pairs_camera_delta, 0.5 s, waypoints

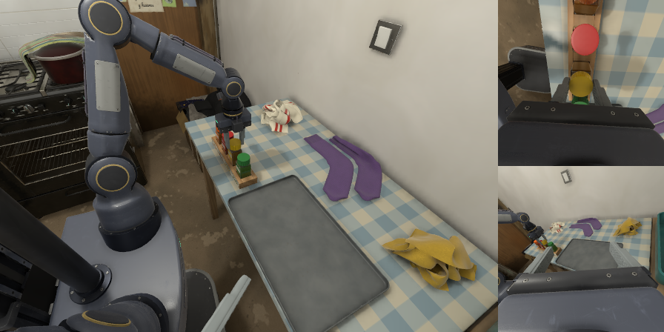R 39 169 237, 47 -38 80, 81 55 -21, 110. L -51 -84 815, 0 70 71, 91 -29 29, 43. Base. Camera 1453, 1 -71 -70

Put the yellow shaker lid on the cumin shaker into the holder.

R: position x=+0 y=+0 z=+0 | L: position x=+2 y=+3 z=+7 rotation rx=-1.0 ry=-0.4 rz=+0.4 grip=-10 | base forward=+0 left=+0 turn_left=+0.0
